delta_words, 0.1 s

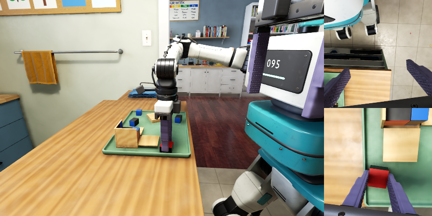R 13 316 520, 0 100 -1, 22 1 97, 41. L 204 82 291, 0 100 0, 10 0 -100, 128. Base. Camera 350, 0 33 94, 100 1 0

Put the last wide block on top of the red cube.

R left 1 up 16 tipaway 0 close 4 L right 0 B500500500
